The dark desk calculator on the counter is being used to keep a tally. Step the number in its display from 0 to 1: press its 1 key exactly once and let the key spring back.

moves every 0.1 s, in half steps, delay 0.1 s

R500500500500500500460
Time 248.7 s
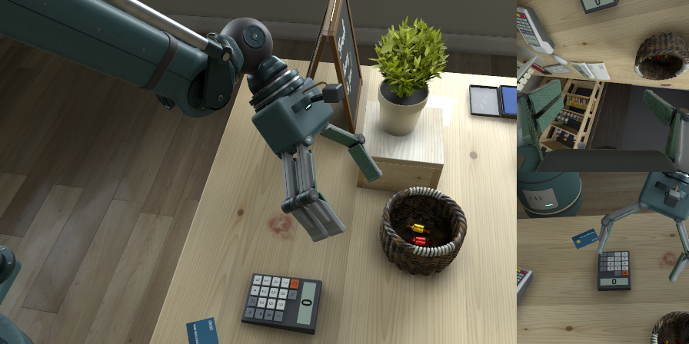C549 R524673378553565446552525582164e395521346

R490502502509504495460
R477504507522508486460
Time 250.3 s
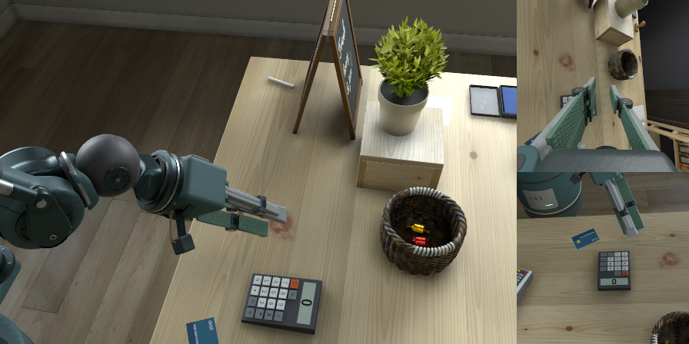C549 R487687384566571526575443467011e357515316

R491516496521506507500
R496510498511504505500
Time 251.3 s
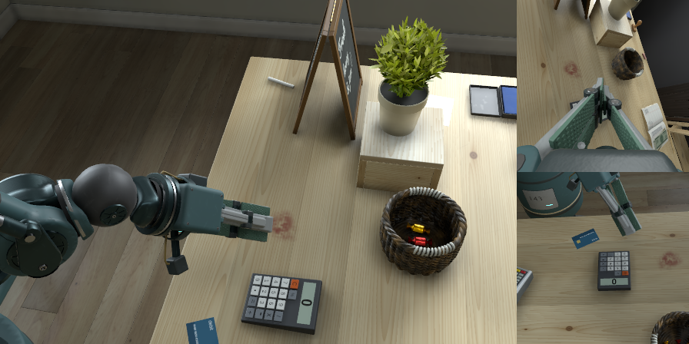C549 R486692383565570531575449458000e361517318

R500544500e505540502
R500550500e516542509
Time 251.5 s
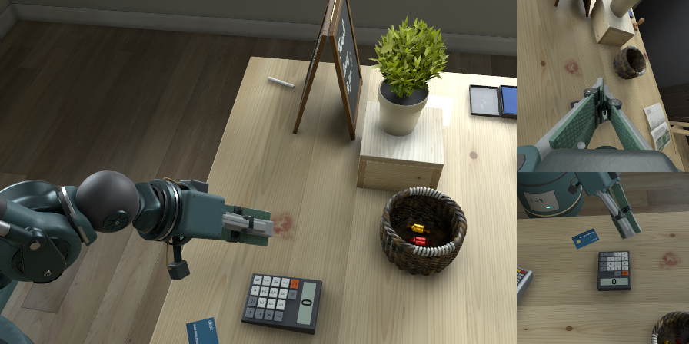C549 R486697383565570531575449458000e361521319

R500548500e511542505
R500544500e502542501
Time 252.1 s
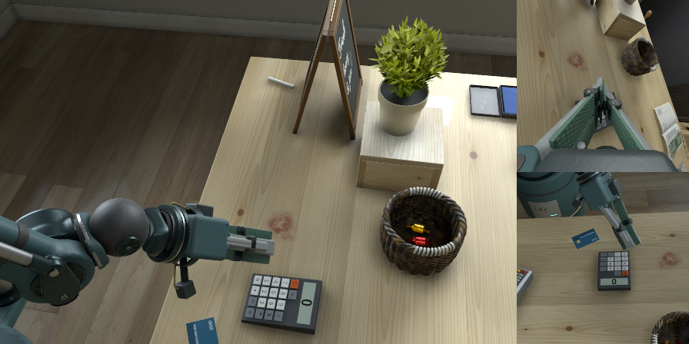C549 R486711383565570531575449458000e363535319

R500526500e477540488
R498512499
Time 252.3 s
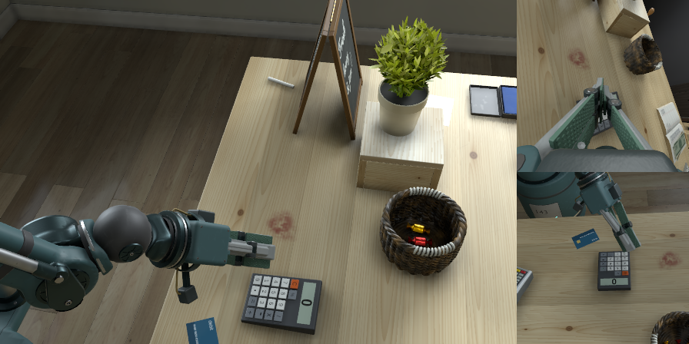C549 R486714383564570531575449458000e360540318

hold
R502500501
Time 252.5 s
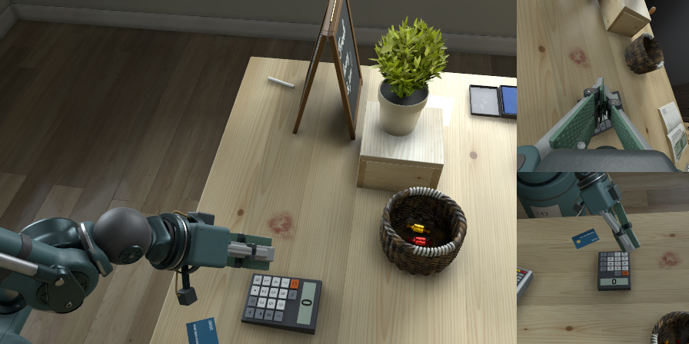C549 R486715383565570531575449458000e359540318

hold
hold
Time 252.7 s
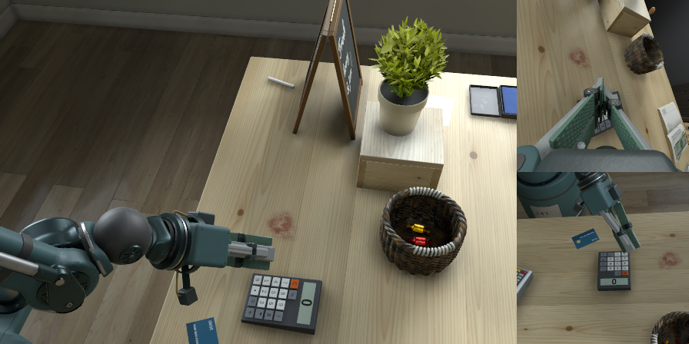C549 R486714383565570531575449458000e360540318

R500514500
R500528500
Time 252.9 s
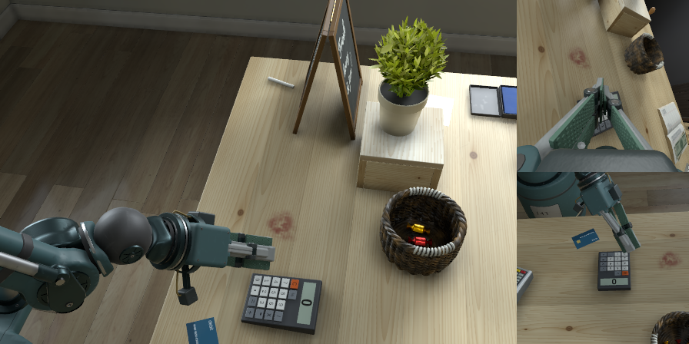C549 R485716383565570531575449458000e362540319

R502536501
R498538499
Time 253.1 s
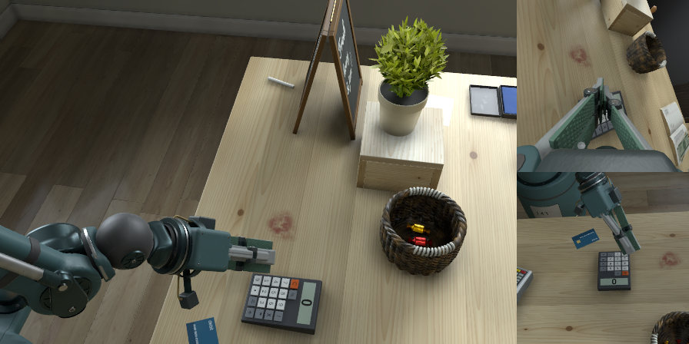C549 R486718383565569532575449458000e365540321

R500540500
R500536500
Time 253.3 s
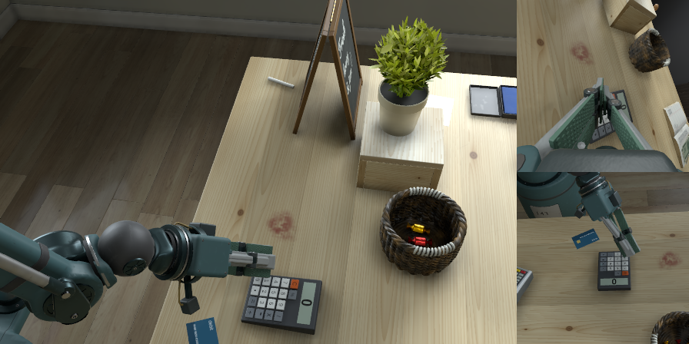C549 R485724383566569532574448458000e378541328

R502522501
R500508500
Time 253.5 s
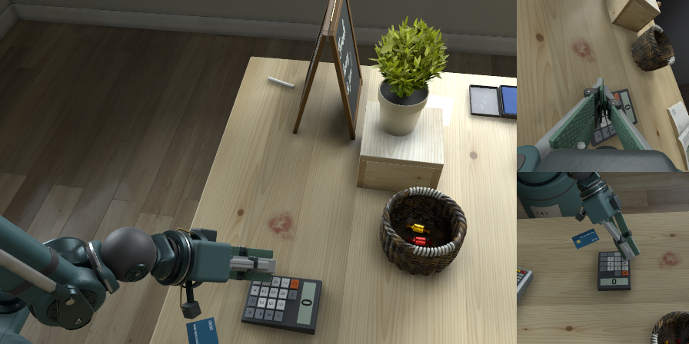C549 R486726383565569532575448458000e383542331

hold
hold
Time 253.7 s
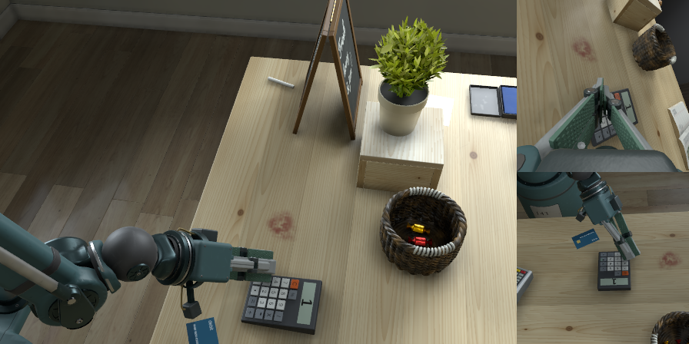C549 R486726383565569531575449458000e383542330

hold
R500490500
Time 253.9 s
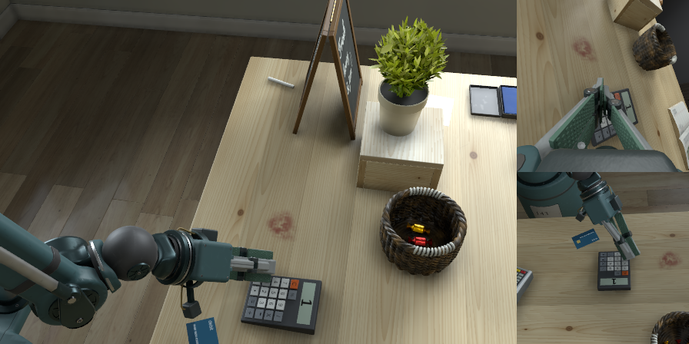C549 R486726383565569531575449458000e383542330

R500476500
R496460498
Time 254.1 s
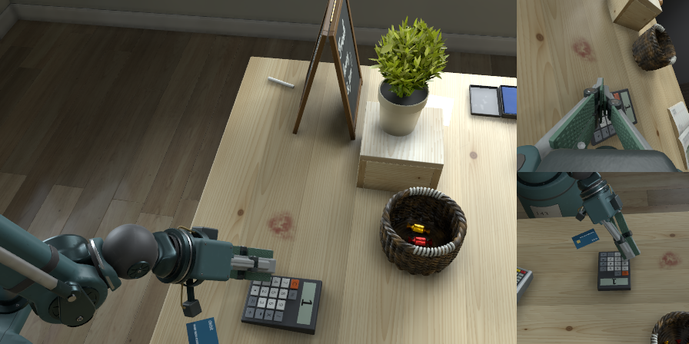C549 R486724383564570531575449458000e377541327

R495448498500500500540
R489440495501500498540
